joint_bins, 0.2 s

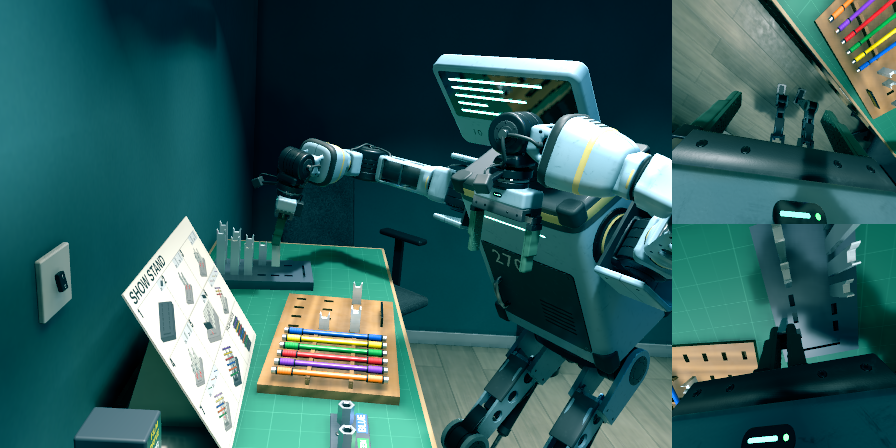R joints 134 79 -97 104 -95 88 -129, 494 -491 131, 18 -9 -98, -45 -89 0, 9. L joints 153 42 -88 115 121 -100 76, 398 169 290, 0 0 -100, 0 -100 0, 110. Torso joints 353. Base. Camera 1175 856 601, -52 -81 -27, -85 52 6

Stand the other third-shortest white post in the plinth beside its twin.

121 125 127 109 126 118 113 1 128 128 128 128 128 128 128 255 128 128 128 128
